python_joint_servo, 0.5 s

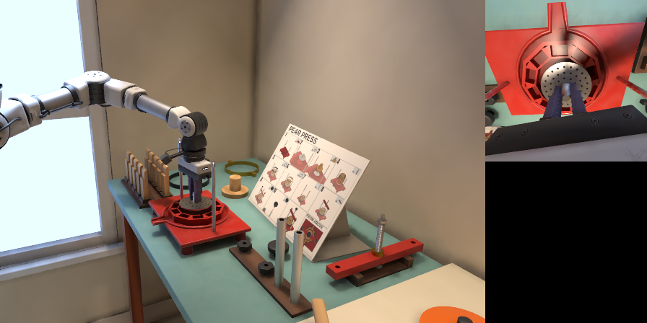R joints -33 101 102 97 81 77 110, 758 -125 851, 1 0 -100, -15 99 0, 17. Torso joints 609. Base. Camera 311 -1170 1349, 48 82 -32, 87 -50 2
arm.servo_j([-0.582, 1.756, 1.779, 1.689, 1.418, 1.343, 1.919])
arm.gripper.move(0.017)
torso.move(0.609)
base.move(0.000, 0.000, 0.000)

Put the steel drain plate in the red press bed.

arm.servo_j([-0.558, 1.743, 1.797, 1.693, 1.443, 1.327, 1.889])
arm.gripper.move(0.000)
